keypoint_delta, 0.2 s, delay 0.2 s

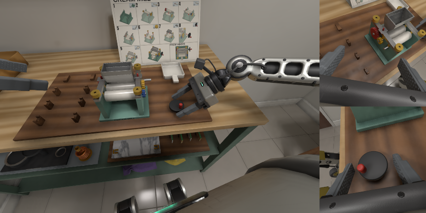R 65 334 288, -76 64 -9, -12 0 99, 74. L -294 168 232, 45 64 62, 81 0 -59, 102. Base. Head -19 50. Camera 1167, 0 77 64, 100 0 0

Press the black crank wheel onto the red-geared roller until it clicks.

R499503499496500541506500461 L500500500 B500500500 E501500
